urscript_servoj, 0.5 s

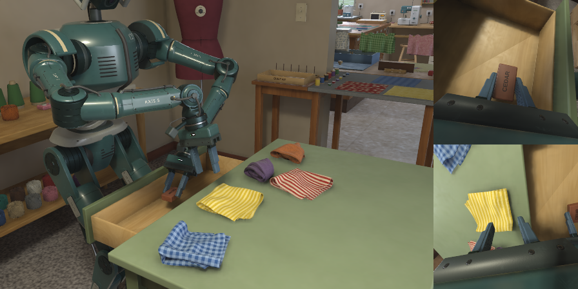R joints 76 30 -83 90 66 -82 -29, 542 -115 892, 25 2 -97, -97 1 -25, 50. L joints 72 25 -124 101 -138 13 24, 346 -38 732, 6 -68 -73, -100 -10 1, 39. Torso joints 389. Base. Camera 1148 -985 1362, -51 78 -35, 84 55 -2
servoj([1.3179, 0.5210, -1.4405, 1.5697, 1.1435, -1.4313, -0.5132]) # right
rq_move(139) # right
servoj([1.2573, 0.4321, -2.1677, 1.7663, -2.4057, 0.2185, 0.4103]) # left
rq_move(165) # left
set_torso([0.389])
set_base([0.000, 0.000, 0.0000])

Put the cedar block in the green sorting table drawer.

servoj([1.3187, 0.5196, -1.4400, 1.5687, 1.1442, -1.4318, -0.5136]) # right
servoj([1.2204, 0.3404, -2.2412, 1.6162, -2.3674, 0.1035, 0.3579]) # left
rq_move(184) # left
set_base([0.000, 0.000, 0.0001])
